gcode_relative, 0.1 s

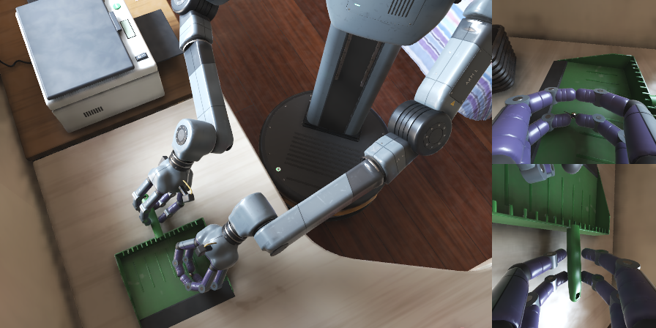R 670 -416 800, 59 -31 -74, 55 -52 66, 25, tips 22 -21 176, 22 23 176, -22 18 175, -22 -19 175. L 797 -270 786, 63 -48 -61, -61 -79 0, 0, tips 22 10 156, 22 -6 156, -22 -13 155, -22 12 156. Camera 934 -67 1860, -41 -13 -90, -32 95 1

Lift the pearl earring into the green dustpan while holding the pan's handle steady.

T1 G91 G1 X0.0 Y0.0 Z0.0 A0.0 B0.0 C0.0 S10.1
T2 G91 G1 X-0.4 Y-0.3 Z-2.4 A-0.2 B-0.2 C0.0 S0.0
